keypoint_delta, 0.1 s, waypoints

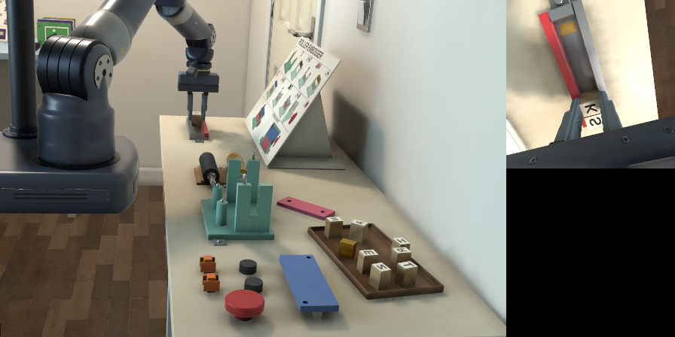R -128 452 1784, -1 100 0, -99 -1 -15, 25. Base. Camera 490, 2 32 95, 100 -7 0

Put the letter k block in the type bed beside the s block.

R500500500476500498525500504 B500501500
